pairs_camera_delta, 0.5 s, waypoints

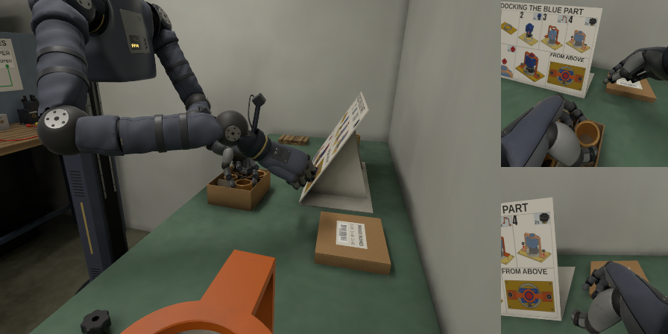R 118 22 747, 31 50 81, 88 16 -44, 22, tips 16 21 124, 15 73 125, 6 43 74, -10 41 65, -22 39 59. L -19 39 827, 19 93 -32, -96 10 -27, 27, tips 13 -18 124, 15 -75 125, 6 -45 63, -10 -43 56, -22 -42 51. Base. Camera 385, -1 -94 -34

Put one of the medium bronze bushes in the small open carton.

R: position x=+0 y=+0 z=+0 grip=+1 thumb thumb_x=+0 thumb_y=+0 thumb_z=+0 index index_x=+0 index_y=+0 index_z=+0 middle middle_x=+0 middle_y=+0 middle_z=+0 ring ring_x=+0 ring_y=+0 ring_z=+0 little little_x=+0 little_y=+0 little_z=+0 | L: position x=+0 y=+0 z=+0 grip=+4 thumb thumb_x=+0 thumb_y=+3 thumb_z=+0 index index_x=-1 index_y=-2 index_z=+0 middle middle_x=+0 middle_y=+0 middle_z=+0 ring ring_x=+0 ring_y=+0 ring_z=+0 little little_x=+1 little_y=+1 little_z=+1
